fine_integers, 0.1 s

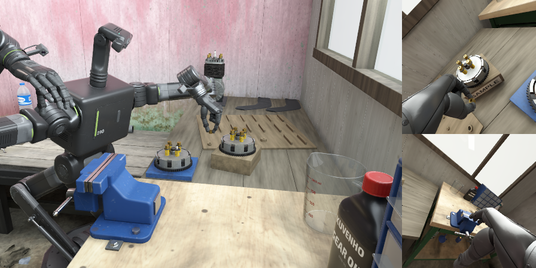R 329 -377 303, 35 0 -94, 94 1 35, 96, tips 15 -12 123, 21 106 124, 4 106 125, -13 107 122, -28 104 102. L 488 183 111, 0 0 -100, -99 -14 0, 1, tips 15 -36 124, 16 -59 125, 7 -45 62, -10 -43 56, -22 -42 51. Base. Camera 1056 -906 541, -46 82 -34, 87 50 2
32899,-37702,30341,20230,20342,3603,9600,1495,-1204,12306,2111,10565,12424,395,10633,12532,-1254,10668,12163,-2815,10435,10223,48793,18342,11066,23709,-20603,-67,115,1530,-3598,12439,1601,-5881,12522,670,-4546,6235,-984,-4282,5586,-2219,-4213,5071,0,0,0

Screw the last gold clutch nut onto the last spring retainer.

32918,-37714,30303,20236,20350,3602,9600,1492,-1200,12307,2112,10562,12425,393,10631,12533,-1256,10666,12164,-2816,10434,10224,48060,12299,11580,22502,-21926,-86,0,1607,-4809,12031,1776,-4737,12130,664,-4492,6298,-996,-4263,5607,-2186,-4216,5061,-2,1,2
